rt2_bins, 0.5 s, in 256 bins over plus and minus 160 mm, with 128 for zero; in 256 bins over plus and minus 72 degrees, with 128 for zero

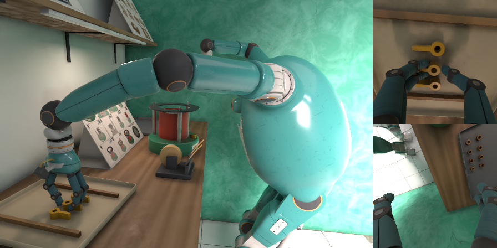R 400 -294 257, -1 0 -100, 100 -7 -1, 126, tips 0 -86 139, 12 85 140, -12 84 140. L 514 575 23, -1 0 -100, 99 14 -1, 24, tips 0 21 145, 12 -20 146, -12 -20 146. Base. Camera 32 993 386, 33 -91 -24, -94 -35 4

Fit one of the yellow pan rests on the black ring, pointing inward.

0 128 128 128 128 128 128 0 128 128 128 128 128 128 128 128 128 128 128 128 128 128 128 249 128 122 127 128 134 127 128 133 127 128 128 128
